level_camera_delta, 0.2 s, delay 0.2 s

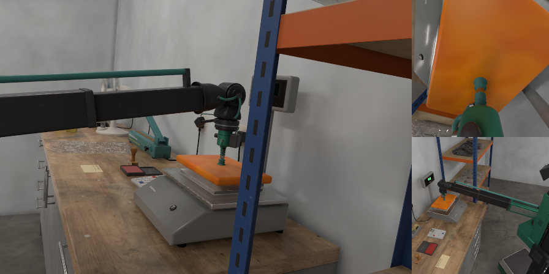R 67 204 913, 0 100 0, 38 0 92, 0. Camera 362, 2 14 99, 99 -11 0

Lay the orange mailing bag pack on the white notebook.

R500510500
